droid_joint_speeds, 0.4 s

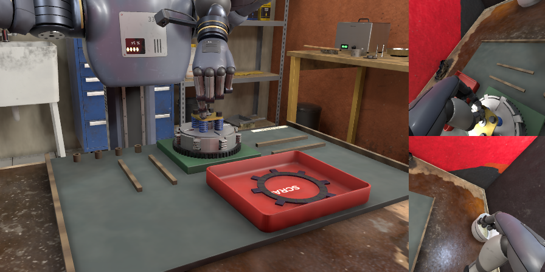R joints 111 70 -72 117 -102 106 -117, 462 -345 297, 0 0 -100, 92 -39 0, 96, tips 15 -12 123, 21 106 124, 4 106 125, -13 107 122, -28 104 102. L joints 122 27 -120 123 67 -52 83, 467 25 107, 0 1 -100, -91 41 0, 0, tips 16 -36 123, 16 -56 125, 7 -44 64, -10 -41 57, -22 -41 52. Torso joints 519. Camera 1061 -232 268, -87 38 -31, 40 92 2

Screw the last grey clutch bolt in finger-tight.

[0.00, -0.01, 0.00, 0.00, 0.00, 0.00, 0.01, 0.00, 0.000, 0.000, 0.000, 0.000, 0.000, 0.000, 0.000, 0.000, 0.000, 0.000, 0.000, 0.000, 0.000, 0.000, 0.000, -0.05, 0.22, -0.09, -0.24, 0.90, 0.74, -2.10, 1.00, 0.000, 0.000, 0.000, 0.000, 0.003, -0.002, 0.000, -0.003, -0.003, 0.000, -0.003, -0.002, -0.001, -0.001, -0.003, 0.002]
